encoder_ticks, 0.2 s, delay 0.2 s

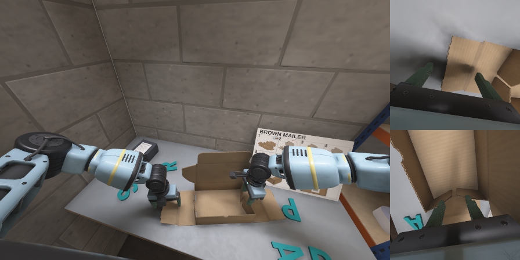R joints 96 35 -119 100 83 -60 -33, 423 -188 79, 1 1 -100, 99 17 1, 48. L joints 90 36 -122 107 73 -55 87, 366 170 35, 1 -6 -100, 16 -99 6, 100. Torso joints 519. Base. Camera 94 10 660, 81 9 -58, 11 -99 0
3138,2446,691,3182,2996,1361,1672,48,3077,2456,660,3267,2874,1426,3036,100,519,0,0,2048

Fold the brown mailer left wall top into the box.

3129,2469,686,3174,2987,1374,1647,47,3047,2409,671,3212,2879,1433,3028,100,518,0,0,2048
